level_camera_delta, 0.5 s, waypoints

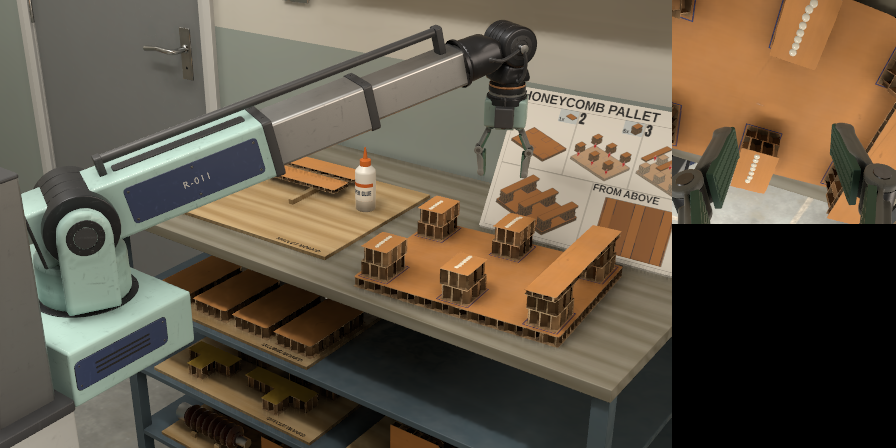R 286 634 1627, 0 100 0, 97 0 -24, 62. Camera 843, -1 41 91, 100 2 0

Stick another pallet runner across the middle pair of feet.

R357489661500458500500
